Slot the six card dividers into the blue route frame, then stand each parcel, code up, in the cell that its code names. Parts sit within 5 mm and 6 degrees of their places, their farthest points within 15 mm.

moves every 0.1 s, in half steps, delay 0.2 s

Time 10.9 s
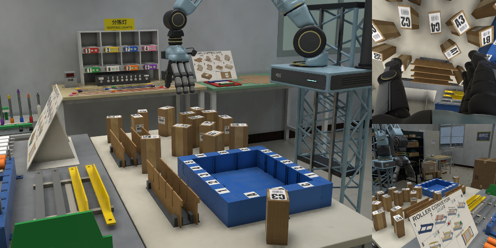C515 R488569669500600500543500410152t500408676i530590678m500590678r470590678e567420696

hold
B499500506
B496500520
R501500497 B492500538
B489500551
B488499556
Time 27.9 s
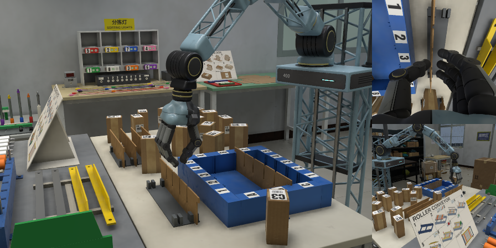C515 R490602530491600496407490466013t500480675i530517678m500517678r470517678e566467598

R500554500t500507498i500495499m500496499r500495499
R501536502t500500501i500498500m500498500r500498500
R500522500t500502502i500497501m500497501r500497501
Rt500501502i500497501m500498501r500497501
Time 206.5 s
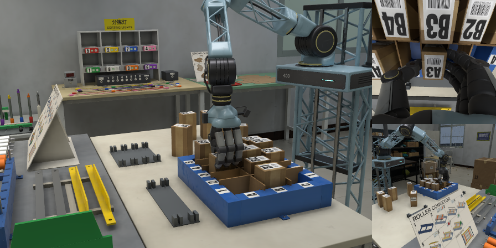C515 R526609547501600500534499406047t500463676i530533678m500533679r470534678e534472641

hold
Rt500499500i500501500m500501500r500501500
Rt500499500i500501500m500501500r500501500
Rt500497500i500503500m500503500r500503500
Rt500495500i500504500m500504500r500504500
Rt500496500
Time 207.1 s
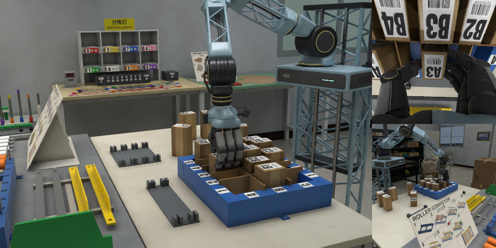C515 R526609547501600500534499406051t500461676i530535678m500535679r470535678e534472641

R500498500t500499500i500503500m500503500
R500486500
R500470500t500499500i500502500m500502500r500502500
R501446502t500497500i500504500m500504500r500505500
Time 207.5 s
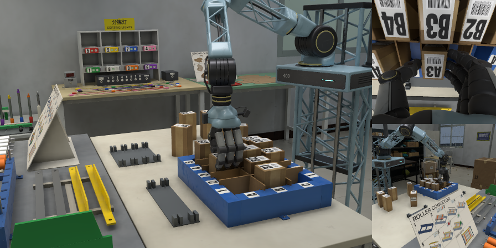C515 R526609547501600500534499406058t500458676i530539678m500539679r470539678e534472641

R499430507
R492426529499506498500t500497500r500503500e512454546
R481432556500512500500e510450564
R469446589500520500500
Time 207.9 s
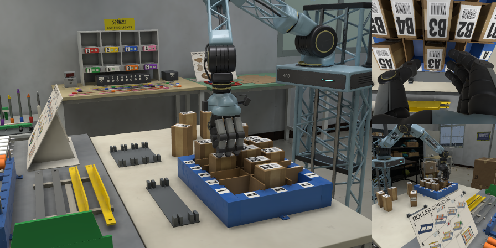C515 R526600548501600499534499406062t500456676i530542678m500542679r470542678e536466643

R461460614500526500500
R458476626502530499500e514452596
R456486631502528499500
R458494631502528499500
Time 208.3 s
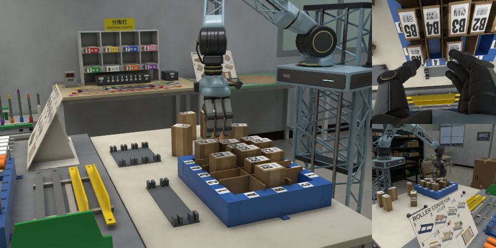C515 R519587567500600499519499402065t500455676i530543678m500543679r470543678e539454659

R458496631502530499500
R457500629502530499500e516476581
R455504630502528499500e514482582
R456508631502528499500e518484576
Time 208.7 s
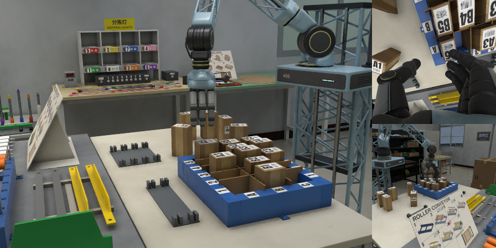C515 R511586591500600499501499400065t500455676i530543678m500543679r470543678e543446677

R457506629500530500500e521484570
R460508625500528500500e520488566
R460508621503526501500e517492561
R464510607503524501500
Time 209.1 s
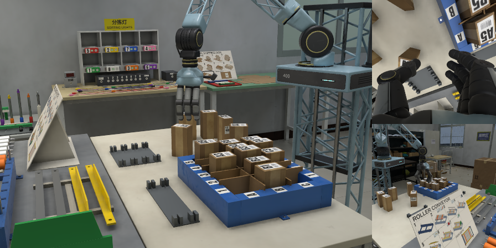C515 R501587621500600499477499403065t500455676i530543678m500543679r470543678e547442693

R470510589503520501500
R479512569502516499500
R484514548500512500500
R490522530
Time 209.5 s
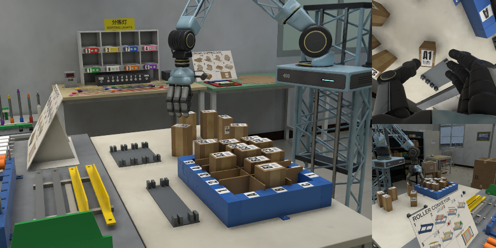C515 R494589642500600500462500407065t500455676i530543678m500543679r470543678e550441705

R496528513
R498528501e484518499
R499522498
R500512500
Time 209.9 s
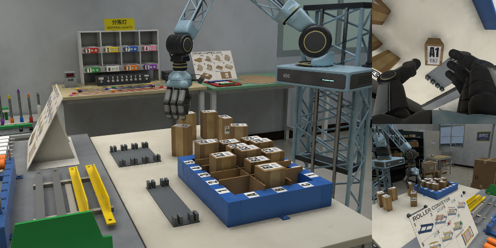C515 R492593648500600499459499409065t500455676i530543678m500543679r470543678e549443708

hold
R502500499
hold
R500502500
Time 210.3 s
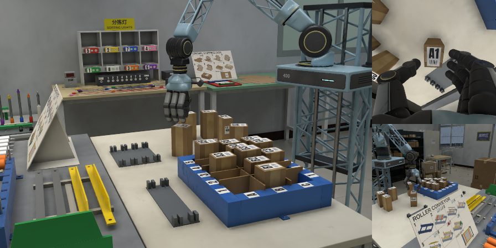C515 R492596647500600500459500409065t500455676i530543678m500543679r470543678e547445708

R500510500
R502522499
R502534499
R500542500
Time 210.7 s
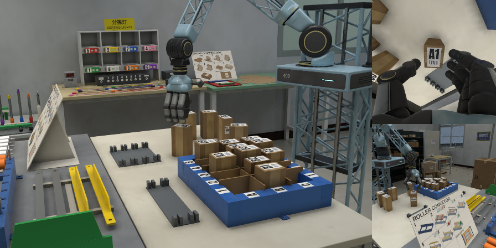C515 R492598648500600500459500409065t500455676i530543678m500543679r470543678e547445707

R501546502500502500500
R500542500t500502500i500498500m500497500r500498500
R500532500t500505500i500495500m500494500r500495500e483520497
R502520499
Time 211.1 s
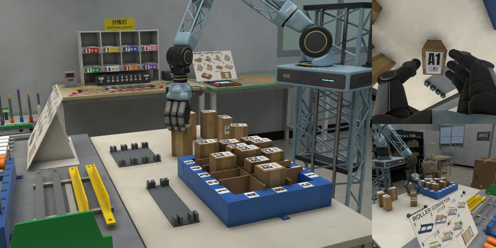C515 R492607647500600499458500409065t500455676i530543678m500543679r470543678e543450705

R502510499t500505500i500495500m500494499r500495500
Rt500505500i500496500r500495500
Rt500503499i500499499r500498499
Rt500507498i500498499m500496499r500498499
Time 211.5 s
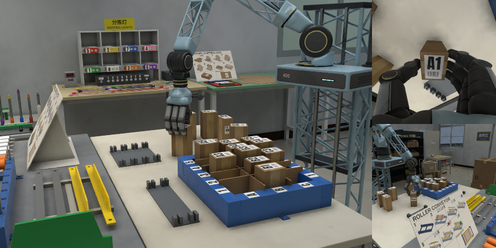C515 R492610647500600500458500409055t500459676i530538678m500538678r470538678e540453705

R500498500t500510498i500496499m500495499r500496499
R500484500t500509498
R500464500t500510498i500495499m500493499r500495499
R502432495500502500500
R504402487500508500500r500495499e547446508
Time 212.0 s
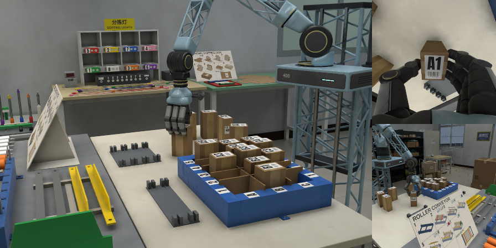C515 R492610647500600500458500409053t500460676i530537678m500537678r470538678e541452705

R511382468500516500500e558434496
R519376448500526500500e559432475
R526388422502540499500e554436451
R533406401502550499500
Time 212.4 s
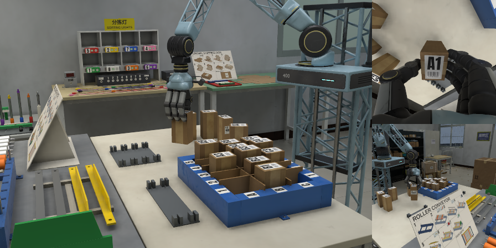C515 R493592644500600499453499412053t500461675i530537678m500537678r470537678e550441705

R540430384499558498500
R543448376499564498500
R543468376500564500500e516480407
R543480376500564500500e513490409
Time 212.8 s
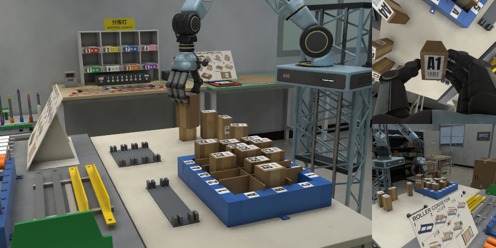C515 R500572625500600500427500432053t500461675i530537678m500537678r470537678e560429692

R543488380500562500500e510496412
R541490381498560501500
R541492381498560501500
R540492379500562500500
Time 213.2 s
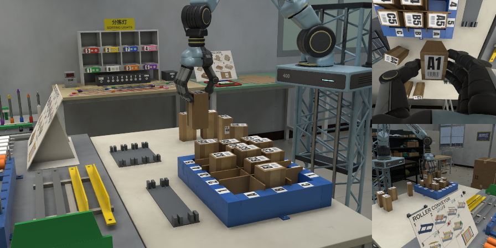C515 R509567600500600500404500472053t500461675i530537678m500537678r470537678e563426673

R542492378500562500500e513510411
R542492378498562501500e515514414
R543492380498564501500e519516412
R543492376498564501500e521520409
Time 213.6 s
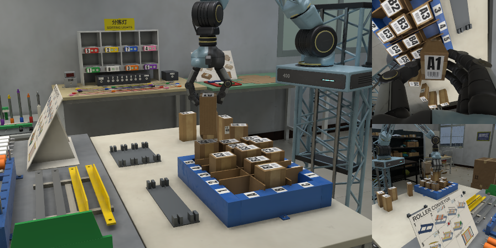C515 R518566575500600500401500516053t500461675i530537678m500537678r470537678e566427654

R544494373501564502500e522524406
R546496372501566502500e524530405
R545500375498566501500
R540502384498560501500
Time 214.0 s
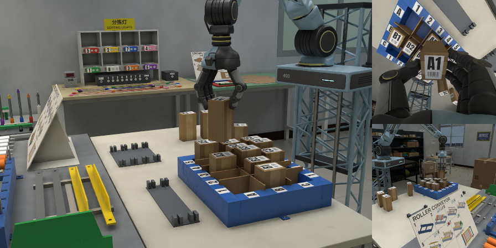C515 R525564553500600500415500553053t500461675i530537678m500537678r470537678e570432635

R535508400498552501500
R529514419498542501500
R521520438498532501500
R513530462498520501500
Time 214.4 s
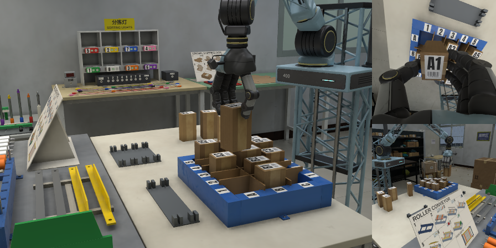C515 R535565525501600500450500587053t500461675i530537678m500537678r470537678e575439617

R506538481498510501500e494524479
R502536495e489518487
R498524501e492512493
R501512502e496504497
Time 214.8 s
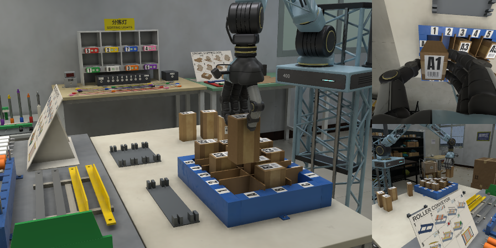C515 R539571516501600500465500594053t500461675i530537678m500537678r470537678e577445608

R501504502
hold
hold
R500510500501502502500
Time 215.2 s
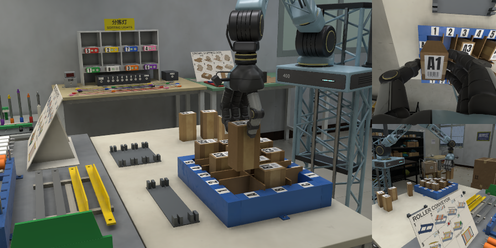C515 R539575516500600500466500594053t500461675i530537678m500537678r470537678e576446608

R500528500
R501554502
R499574503499500503500
R501586502
